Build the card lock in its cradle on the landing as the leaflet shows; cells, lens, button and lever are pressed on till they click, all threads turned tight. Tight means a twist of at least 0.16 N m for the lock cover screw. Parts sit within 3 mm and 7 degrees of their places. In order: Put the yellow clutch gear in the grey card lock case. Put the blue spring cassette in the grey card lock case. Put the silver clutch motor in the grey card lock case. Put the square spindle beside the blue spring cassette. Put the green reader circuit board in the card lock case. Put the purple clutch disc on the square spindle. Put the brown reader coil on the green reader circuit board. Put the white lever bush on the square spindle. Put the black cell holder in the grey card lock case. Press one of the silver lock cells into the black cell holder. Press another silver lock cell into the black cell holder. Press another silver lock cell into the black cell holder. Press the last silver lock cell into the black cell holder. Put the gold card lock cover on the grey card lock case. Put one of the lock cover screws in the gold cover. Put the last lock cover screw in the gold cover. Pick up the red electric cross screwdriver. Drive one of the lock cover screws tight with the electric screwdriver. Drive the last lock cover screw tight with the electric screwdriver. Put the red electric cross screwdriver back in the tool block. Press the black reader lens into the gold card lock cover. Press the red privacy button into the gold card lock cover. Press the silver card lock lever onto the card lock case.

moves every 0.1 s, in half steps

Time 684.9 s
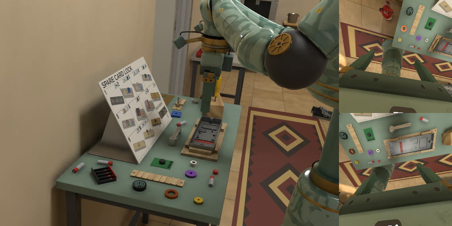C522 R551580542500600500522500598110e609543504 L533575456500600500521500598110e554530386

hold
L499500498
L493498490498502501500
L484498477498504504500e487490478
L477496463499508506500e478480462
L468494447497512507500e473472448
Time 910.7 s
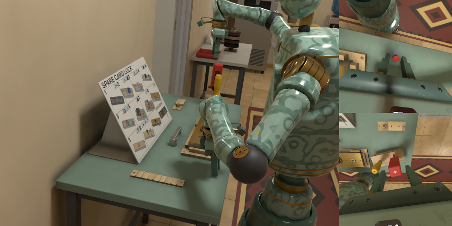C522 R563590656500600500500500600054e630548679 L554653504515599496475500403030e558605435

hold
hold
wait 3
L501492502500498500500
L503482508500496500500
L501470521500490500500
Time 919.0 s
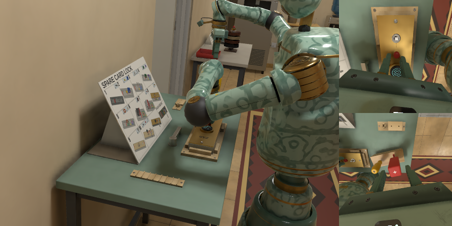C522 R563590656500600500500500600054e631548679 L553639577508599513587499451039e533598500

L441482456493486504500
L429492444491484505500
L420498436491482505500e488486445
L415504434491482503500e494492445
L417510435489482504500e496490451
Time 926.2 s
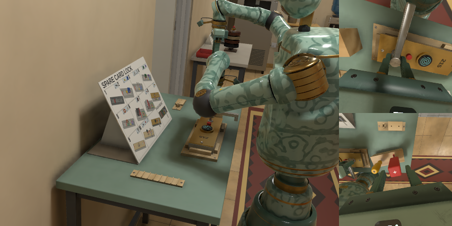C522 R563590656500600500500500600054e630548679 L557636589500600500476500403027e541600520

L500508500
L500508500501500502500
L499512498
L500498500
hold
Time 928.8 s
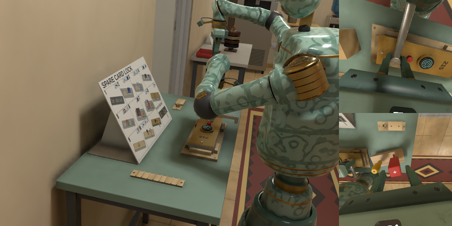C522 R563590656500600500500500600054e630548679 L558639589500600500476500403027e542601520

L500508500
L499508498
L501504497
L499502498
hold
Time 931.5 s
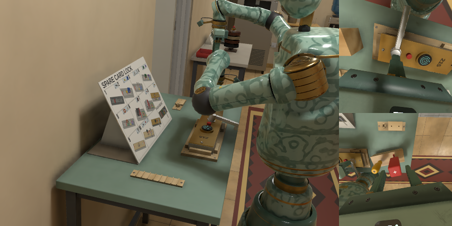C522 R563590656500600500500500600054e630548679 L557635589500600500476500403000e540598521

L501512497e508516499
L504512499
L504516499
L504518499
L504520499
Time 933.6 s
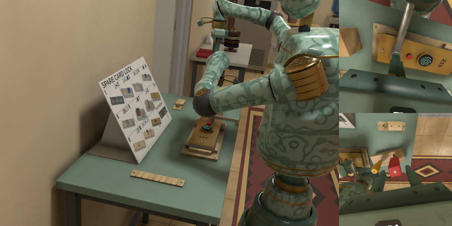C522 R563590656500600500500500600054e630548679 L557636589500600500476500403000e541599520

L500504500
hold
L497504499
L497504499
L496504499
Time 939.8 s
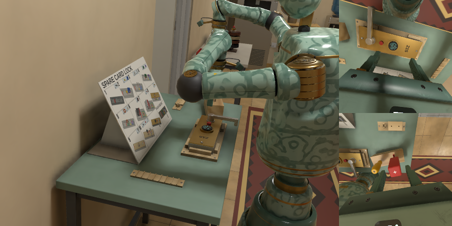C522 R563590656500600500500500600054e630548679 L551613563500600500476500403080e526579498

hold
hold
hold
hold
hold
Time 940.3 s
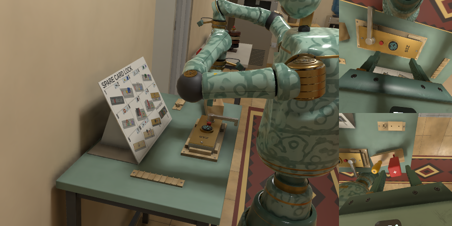C522 R563590656500600500500500600054e630548679 L551613563500600500476500403080e526579498

done
